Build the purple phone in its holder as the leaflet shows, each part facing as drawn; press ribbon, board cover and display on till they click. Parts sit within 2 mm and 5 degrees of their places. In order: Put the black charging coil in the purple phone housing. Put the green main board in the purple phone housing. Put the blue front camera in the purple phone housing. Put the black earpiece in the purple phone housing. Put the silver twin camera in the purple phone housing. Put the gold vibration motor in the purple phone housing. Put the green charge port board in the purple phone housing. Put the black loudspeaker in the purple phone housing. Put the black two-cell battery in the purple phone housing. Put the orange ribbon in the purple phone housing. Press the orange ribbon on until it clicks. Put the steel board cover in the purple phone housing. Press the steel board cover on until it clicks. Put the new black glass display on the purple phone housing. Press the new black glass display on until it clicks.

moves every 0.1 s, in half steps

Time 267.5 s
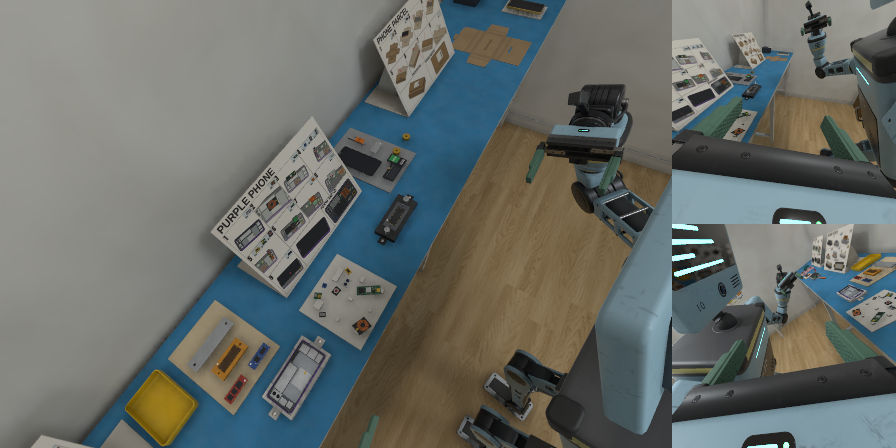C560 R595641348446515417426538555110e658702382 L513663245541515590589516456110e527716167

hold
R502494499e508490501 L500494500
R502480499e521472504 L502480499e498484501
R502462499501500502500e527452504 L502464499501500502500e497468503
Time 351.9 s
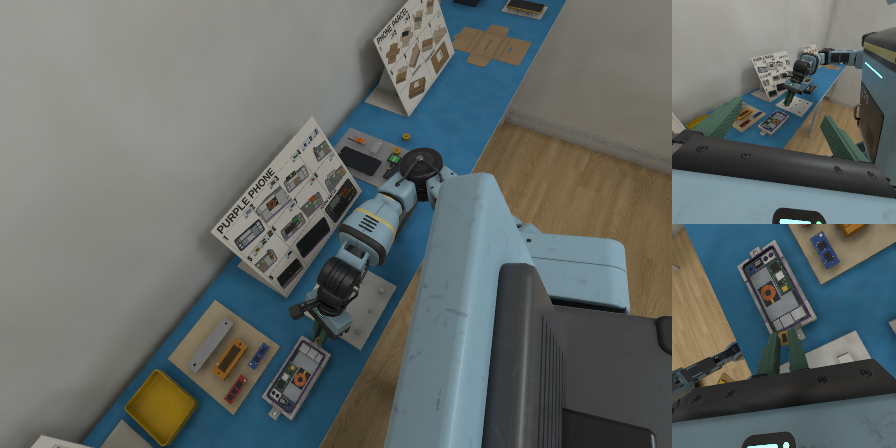C560 R467710292468586461434509575012e533658372 L459641188502515599599516495110e504694123

R491512461497462500500
R491524466499466498500
R495542478499478498500
R498552494
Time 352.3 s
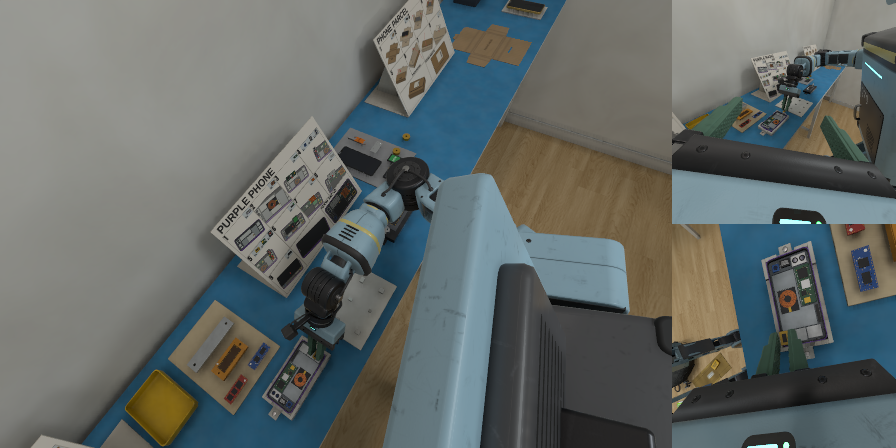C560 R465714284480586453417511555012e527660368 L459641188502515599599516495110e504694123

R500540500
R500520500
hold
R500502500
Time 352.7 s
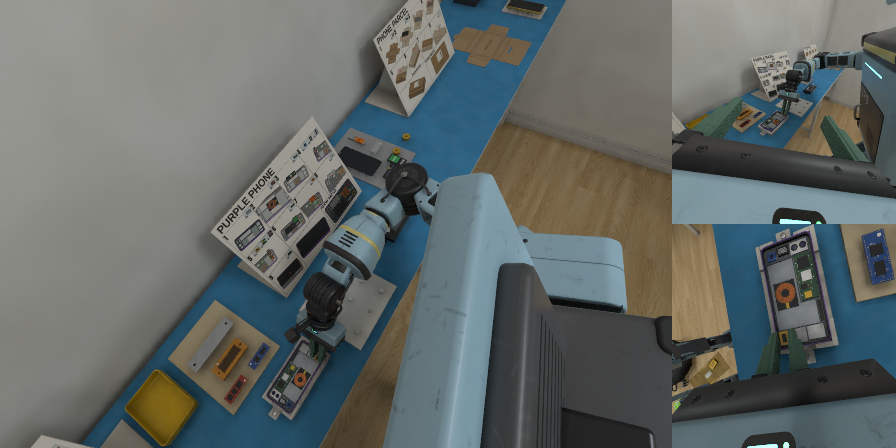C560 R465721284481586452416511554012e527664367 L459641188502515599599516495110e504694123

hold
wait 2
R500504500
R499508498
R499508498
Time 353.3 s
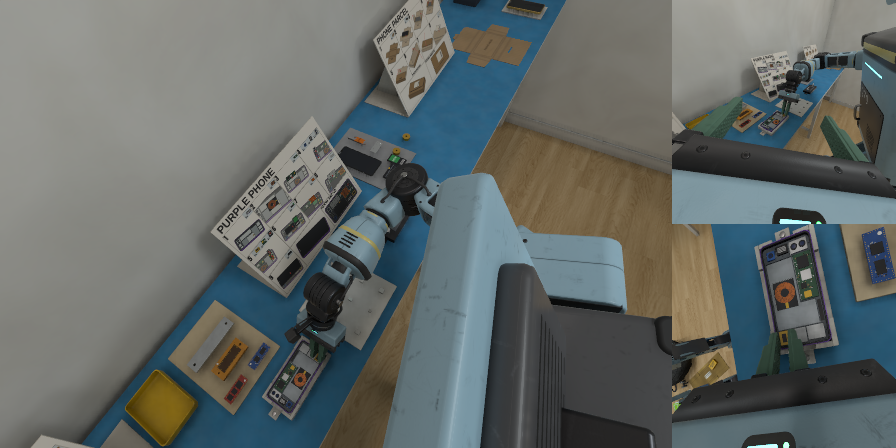C560 R465722284481586453416511554012e527664367 L459641188502515599599516495110e504694123

R498506501
hold
hold
hold
R500500500500500500504
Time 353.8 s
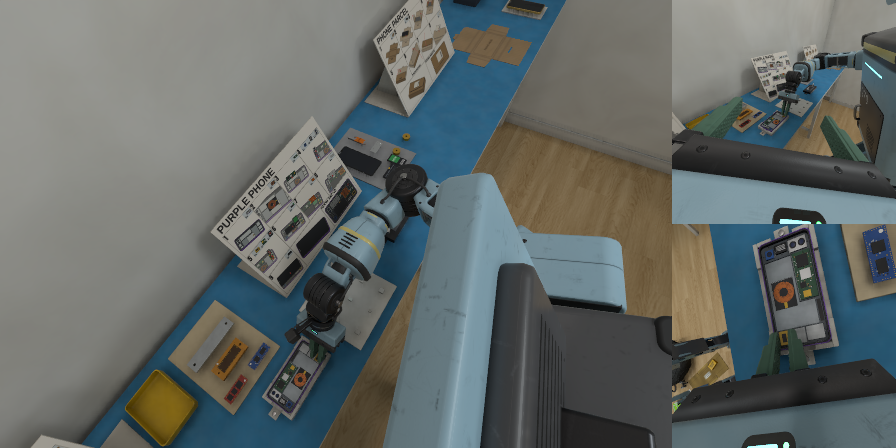C560 R465723284481586453416511554012e527664367 L459641188502515599599516495110e504694123

hold
hold
hold
R500498500
R500494500
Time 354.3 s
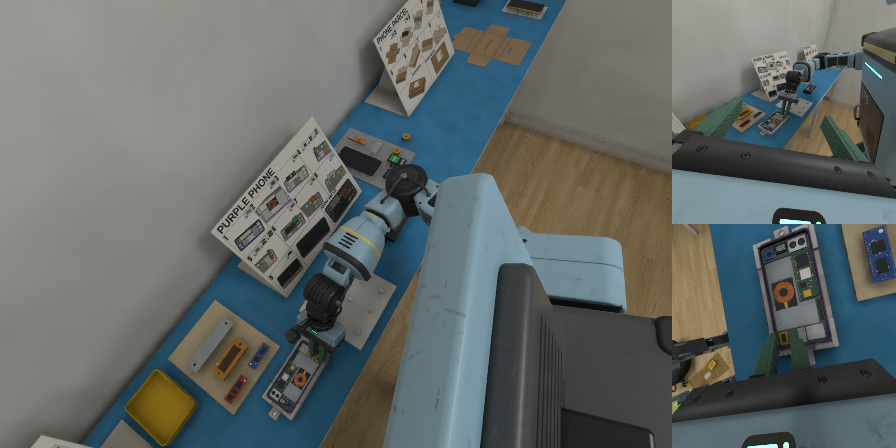C560 R465723284481586453416511554016e527664367 L459641188502515599599516495110e504694123

R500492500
hold
hold
hold
R500486500500500500514
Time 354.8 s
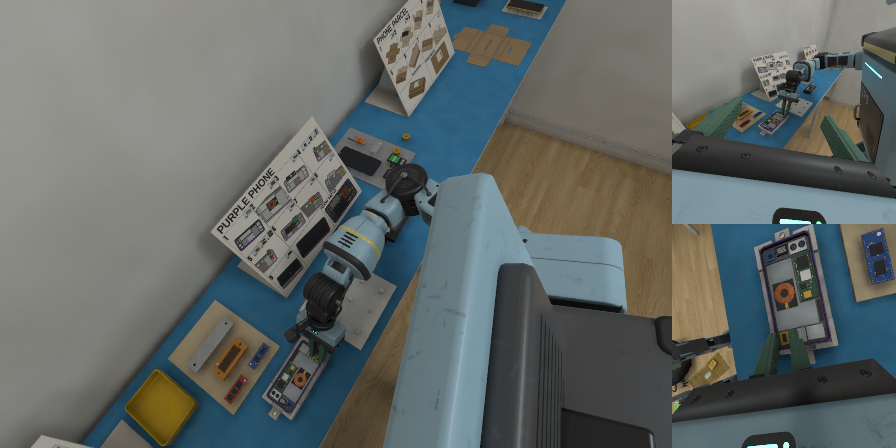C560 R465722284481586453416511554016e527664367 L459641188502515599599516495110e504694123

R500468503502498499500
R501450517503494500500
R502442537503488500500e512460518
R502456566506480501500
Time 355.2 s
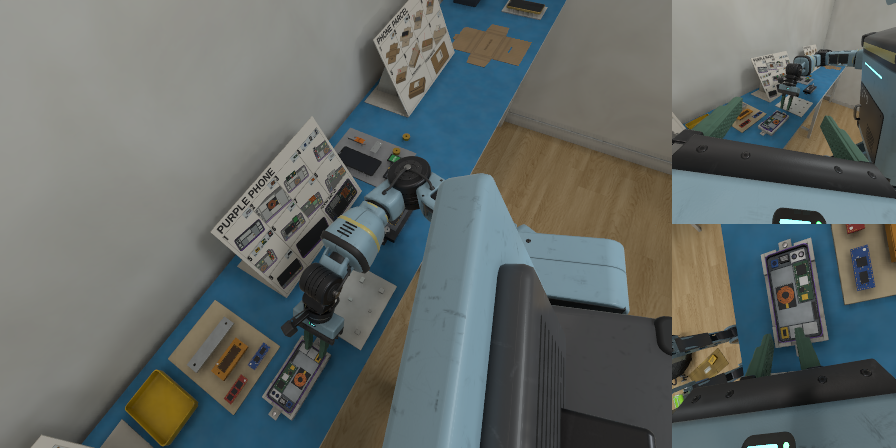C560 R465712288483587453414510550030e528658369 L459641188502515599599516495110e504694123

R499478591508474504500
R499494604508470504500
R500500605510468502500
R499504604511468504500
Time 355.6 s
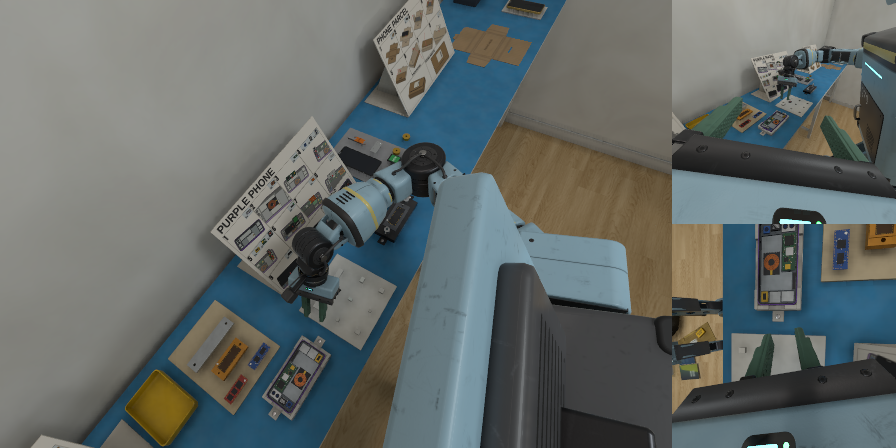C560 R465710309491589456405506531030e535655374 L459641188502515599599516495110e504694123

R498510602509470505500
R499524594507472505500
R499536575507474505500
R498544532505484503500e497508497
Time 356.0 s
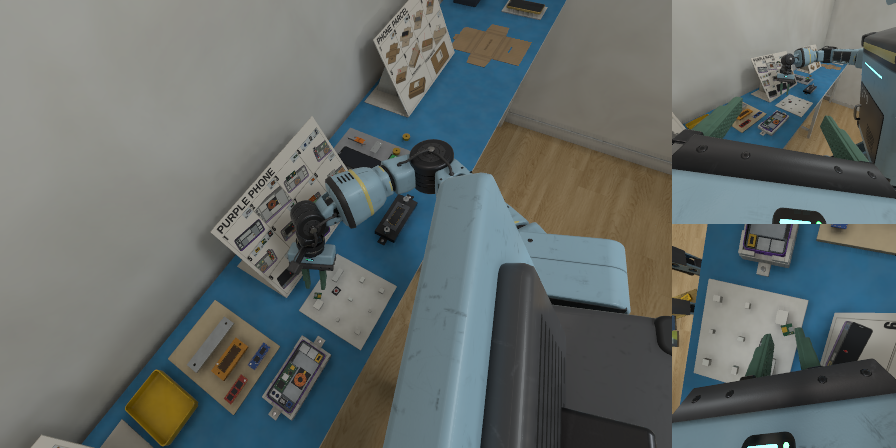C560 R465714329496591460401501511030e540656376 L459641188502515599599516495110e504694123

R499546498e491510495
R497534487
R499520493
hold
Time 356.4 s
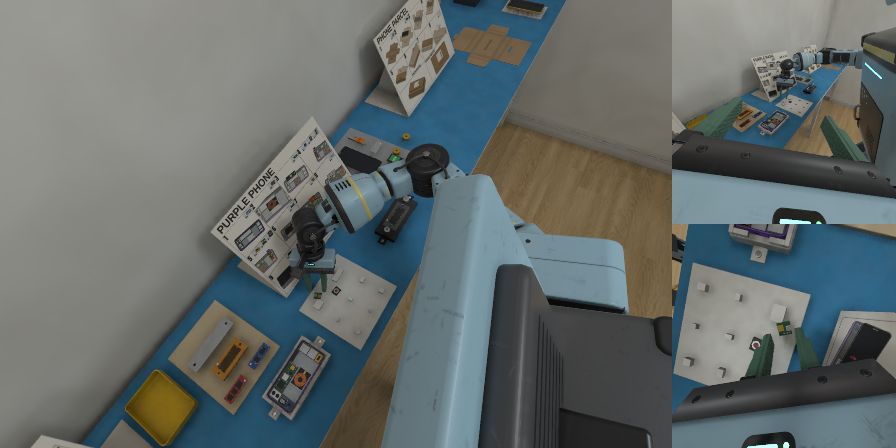C560 R465721328497592461400500508030e538658375 L459641188502515599599516495110e504694122

hold
R499500498
hold
hold
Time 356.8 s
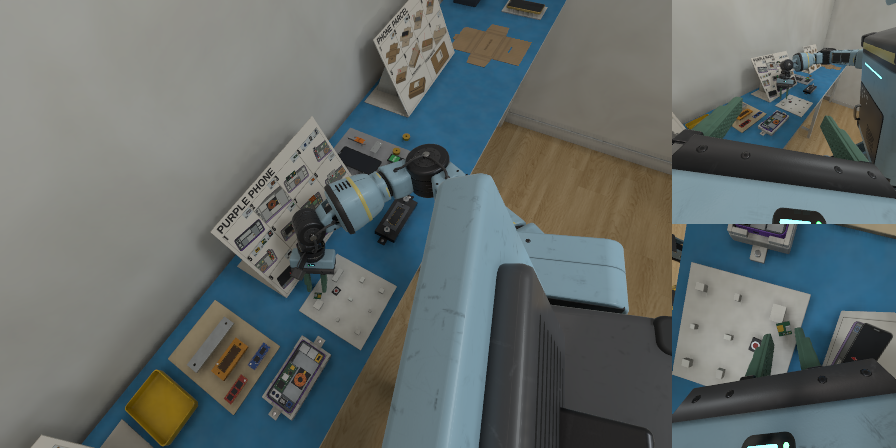C560 R465722328497592461400500508030e538658375 L459641188502515599599516495110e504694123

hold
R501510494500500500495
R498520488
R497524487
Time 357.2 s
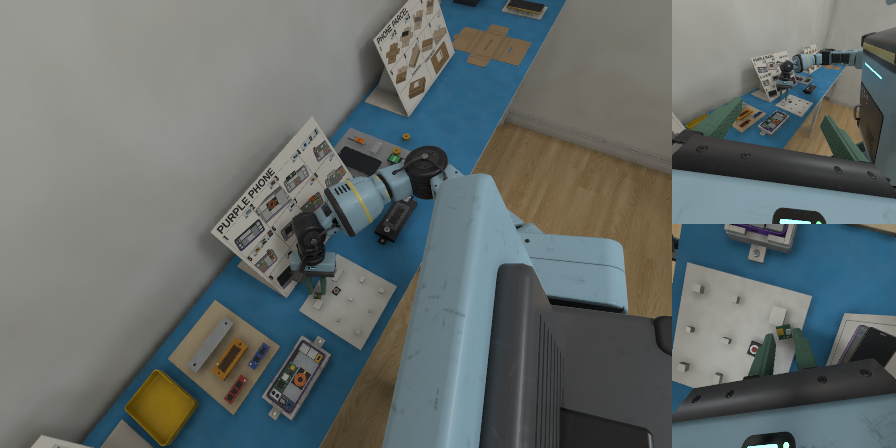C560 R464724326497592461400500508025e537659374 L459641188502515599599516495110e504694123

R498522488
R501512494501500502500
R500504500
hold
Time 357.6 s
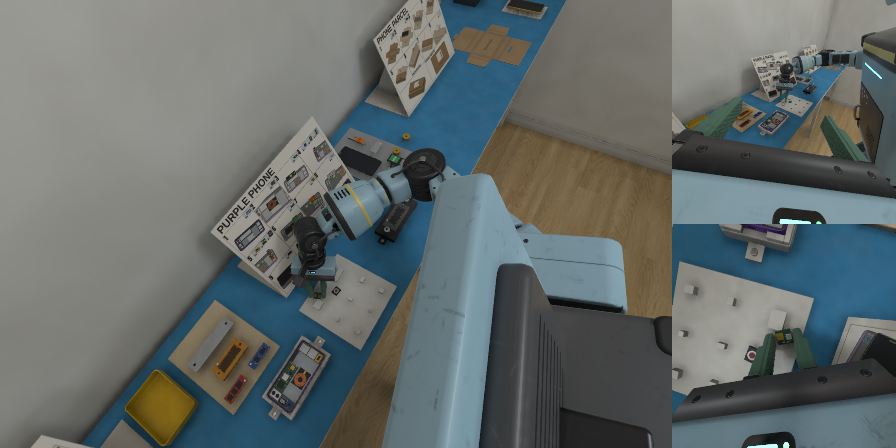C560 R464727326496592461400499508025e537660374 L459641188502515599599516495110e504694123

hold
hold
R500500500500500500497
R500500500500500500496
hold
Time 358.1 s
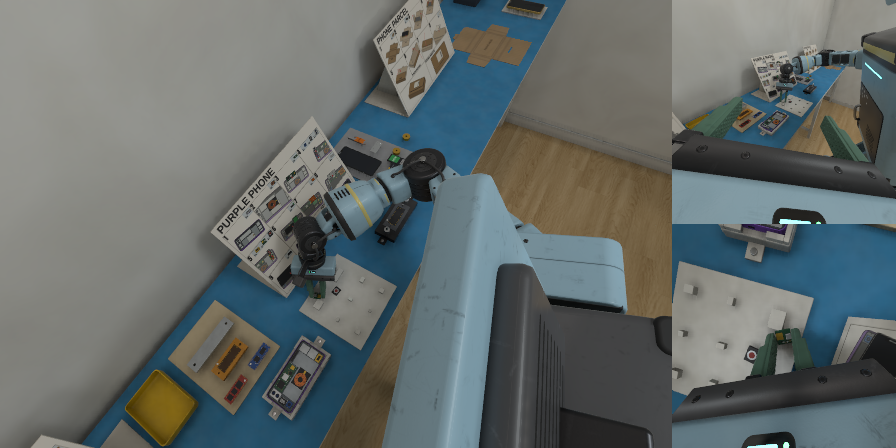C560 R464727325496592461400499508021e537660374 L459641188502515599599516495110e504694123

R500500500500500500497
hold
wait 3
R501486504
R501468514
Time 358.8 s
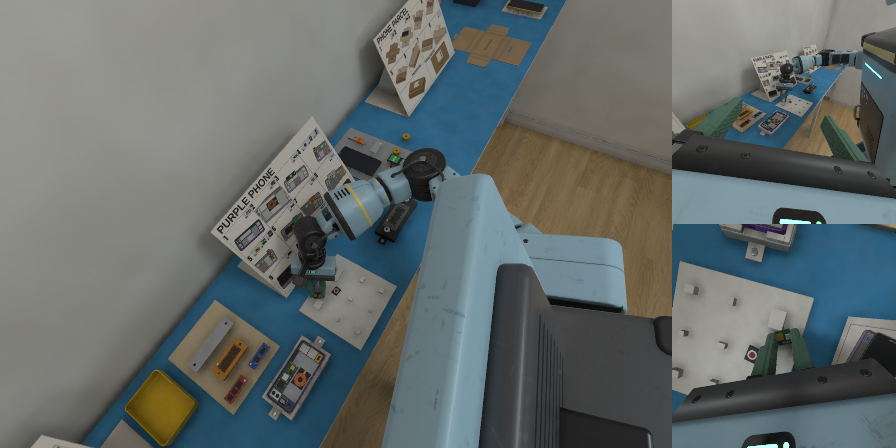C560 R464726326496592461400500508020e537660374 L459641188502515599599516495110e504694123

R502444524500502500500
R503430526500506500500
R500442510503518500500
R495464491506530501500
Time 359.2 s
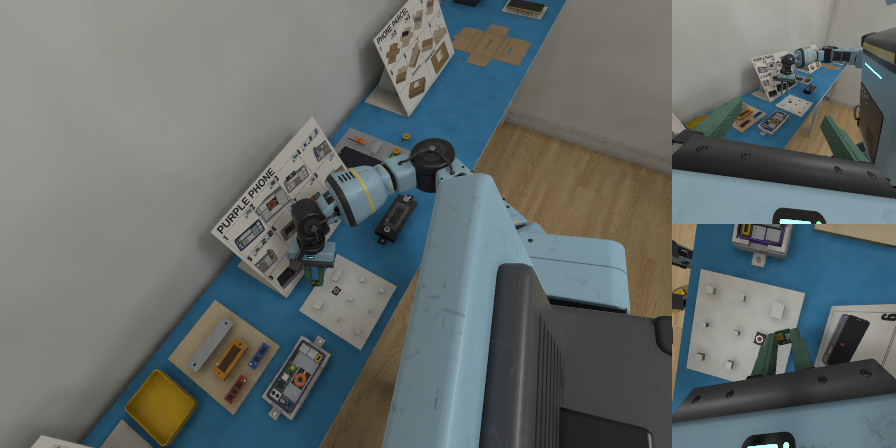C560 R465713330493592462401499515020e540654377 L459641188502515599599516495110e504694123

R494484479507536499500
R493496475507536499500
R493500472507538499500
R496498473507538499500e489488496
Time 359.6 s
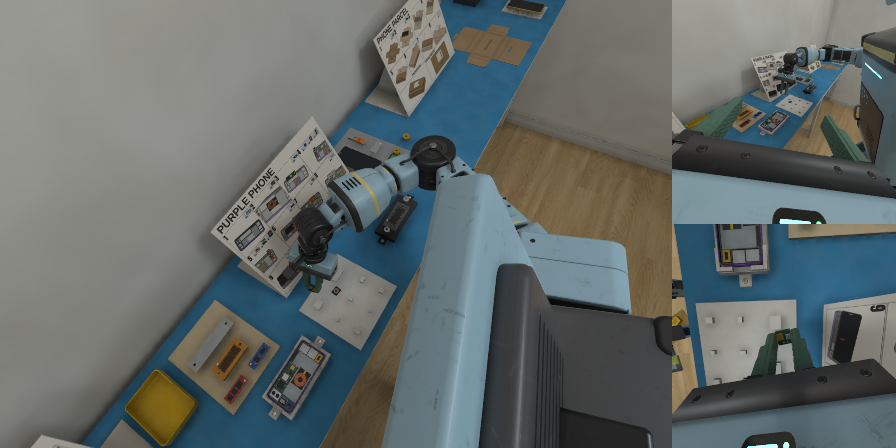C560 R463711325484594470409498541020e540653377 L459641188502515599599516495110e504694123

R497498474507536499500
R496498473507538499500
R496500473506538498500
R496498475507538497500
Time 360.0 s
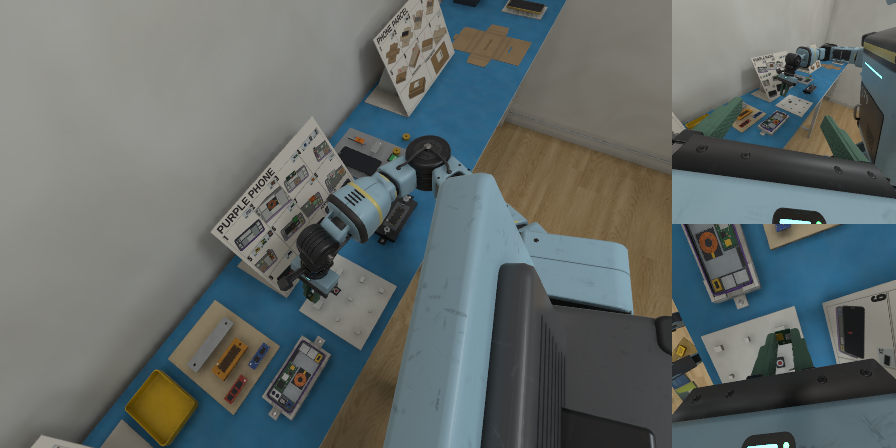C560 R462711319478596481424496564020e536651375 L459641188502515599599516495110e504694123

R497498474506538495500
R497498474506538495500
R497500474505536496500
R499500473505536496500
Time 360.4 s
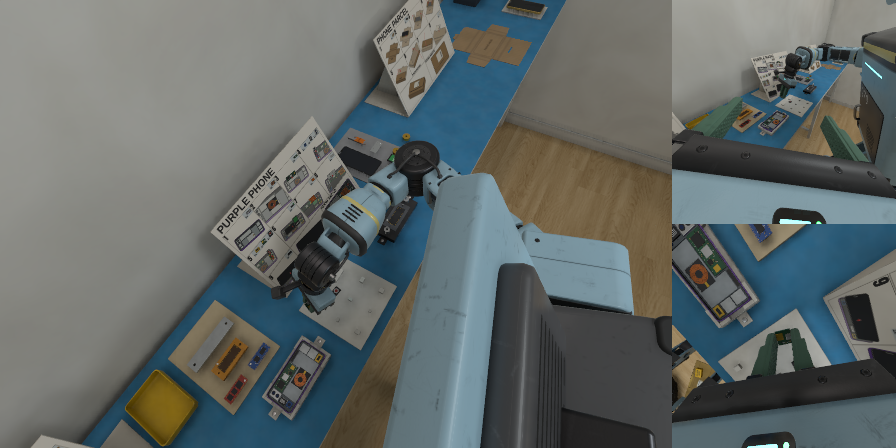C560 R462710313477597491444494583020e530651371 L459641188502515599599516495110e504694123

R499500473506538495500
R499500473506538495500
R499500473505538493500e462494472
R499502473505538493500
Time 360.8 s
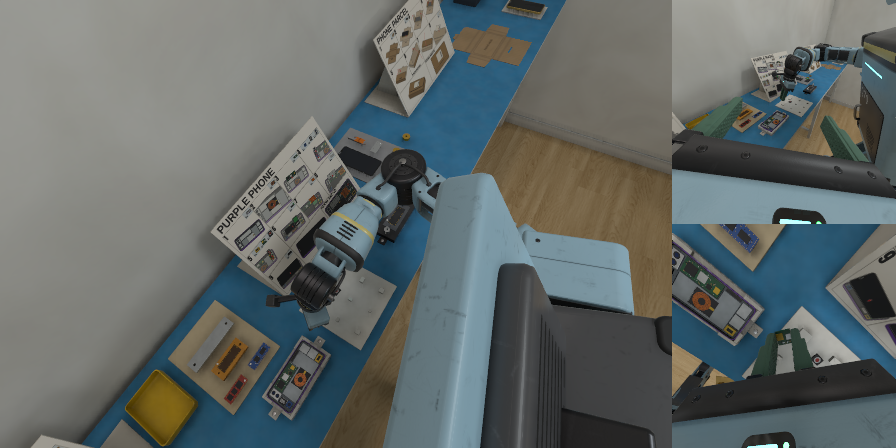C560 R461710308480598501469492595020e522651366 L459641188502515599599516495110e504694123

R499502473505538493500
R501502473502538493500
R500500474502538493500
R500502472502536493500
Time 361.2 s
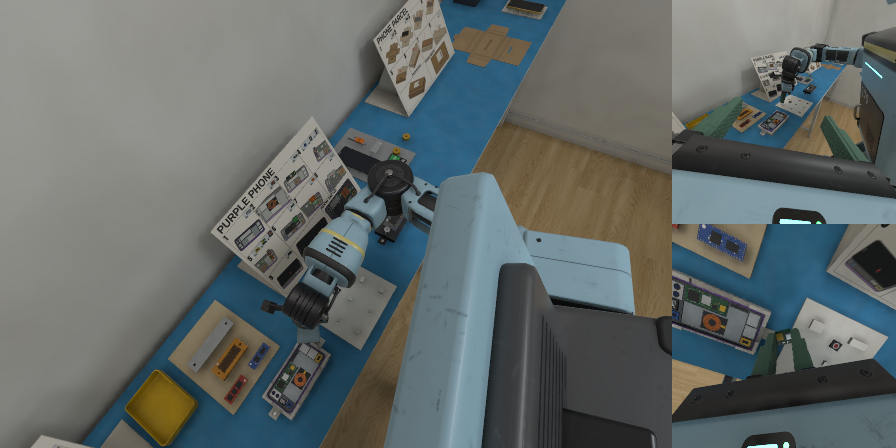C560 R461711302486599509497491600020e514652359 L459641188502515599599516495110e504694123

R499504470502536493500
R500502472502536493500
R500502472501536492500
R500502472499538493500
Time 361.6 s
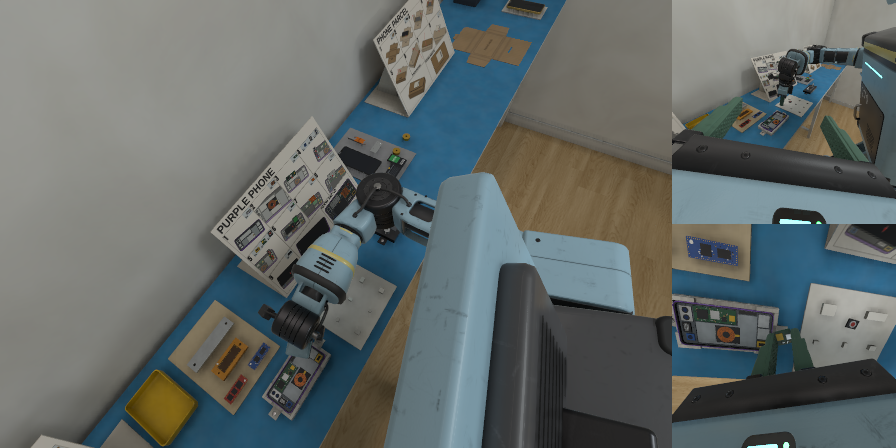C560 R461711296493599513520489597020e508653352 L459641188502515599599516495110e504694123

R502502470499538493500
R502504470499536493500
R500516472499534493500
R500528474499532496500
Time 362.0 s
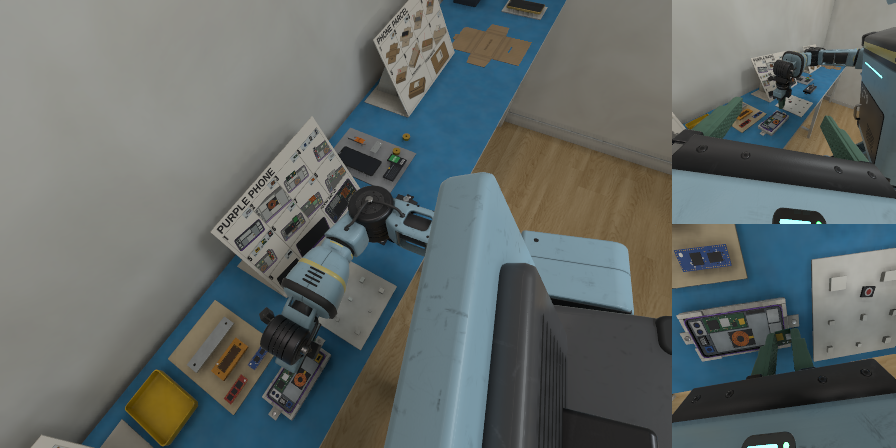C560 R461713289503599512548488587020e504655345 L459641188502515599599516495110e504694123

R500542484500520497500
R499550493499508498500
R499540498
R500520500
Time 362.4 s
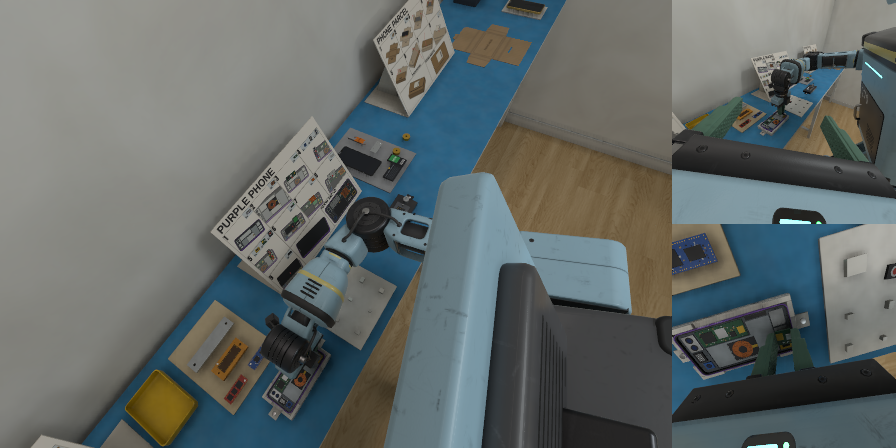C560 R461721287506599512557487581020e503661343 L459641188502515599599516495110e504694123

R500506500
hold
hold
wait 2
R500504500501500502500
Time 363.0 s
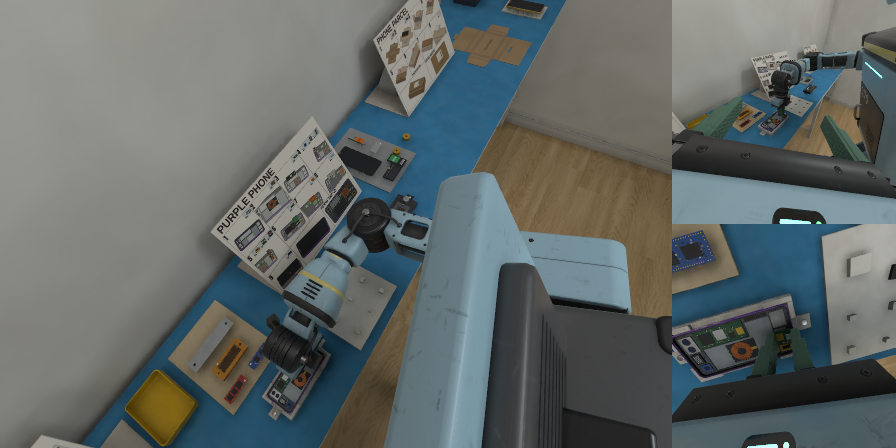C560 R461723287506599511556487582020e504661343 L459641188502515599599516495110e504694123

R500508500
R502508499501500502500e497496500
R500506500
hold
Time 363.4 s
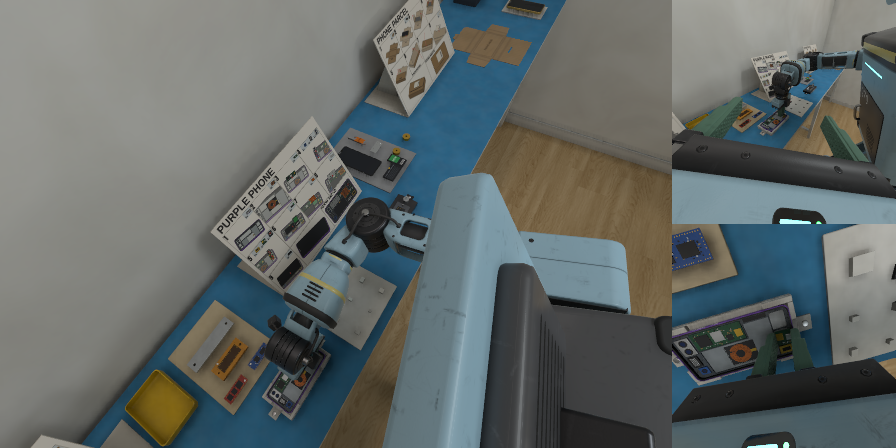C560 R461724287505599512556487582020e503661343 L459641188502515599599516495110e504694123

R500500500
hold
hold
R500500500500500500504
hold
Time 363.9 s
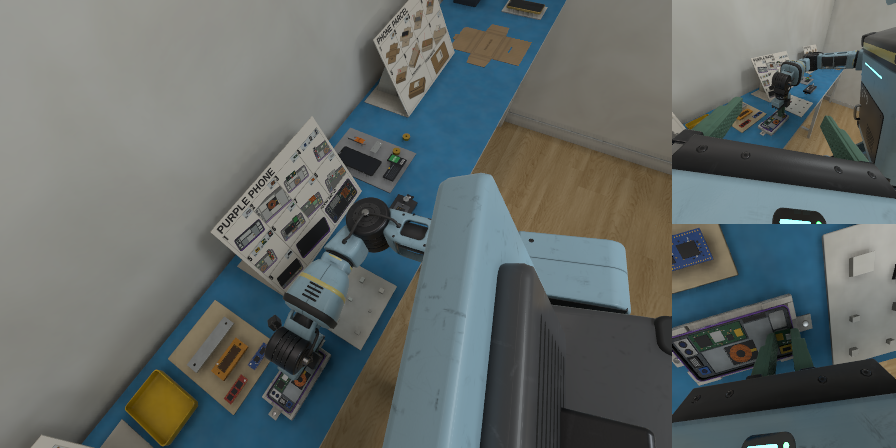C560 R461724287505599512556487582021e503661343 L459641188502515599599516495110e504694123

hold
R500496500
R500492500
hold
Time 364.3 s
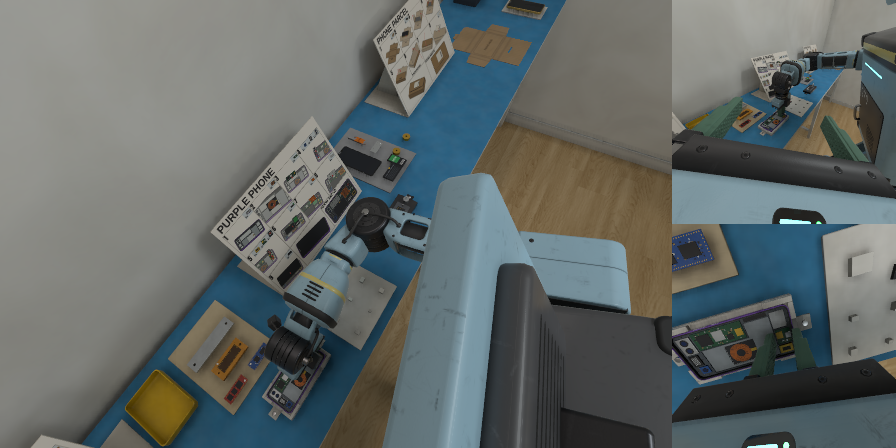C560 R461723287505599512556487582024e503660343 L459641188502515599599516495110e504694123

hold
hold
R500486500500500500508
R501470502
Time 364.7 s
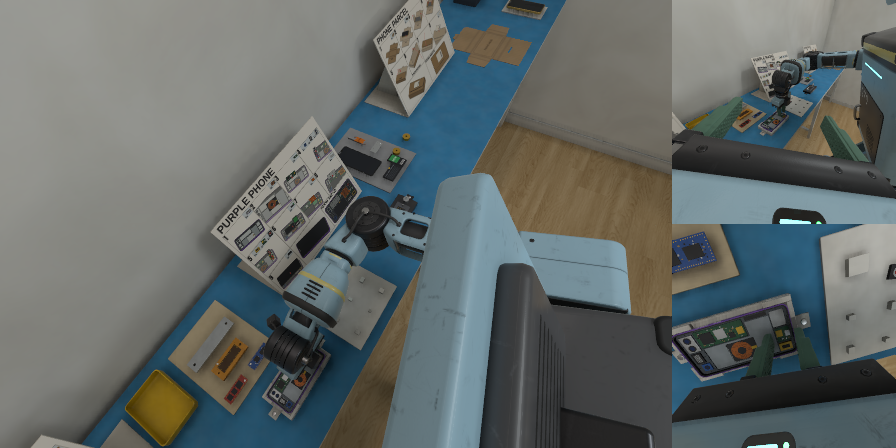C560 R461721287504599512556487582032e503660343 L459641188502515599599516495110e504694123

R504450512501502502500
R510440528502502506500
R520454556503502513500
R530478581503504516500
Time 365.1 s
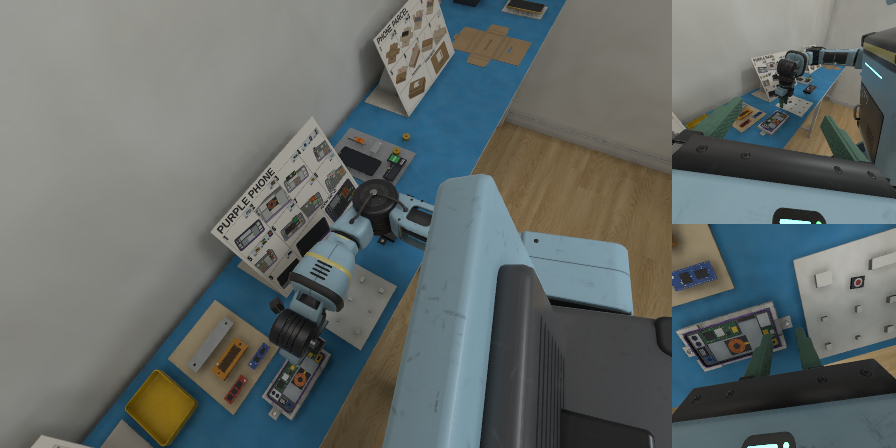C560 R464711293500599514558489581032e507654350 L459641188502515599599516495110e504694123

R533492594504504517500
R533496594505504519500
R533502592505504519500
R533508592507504518500e586490565
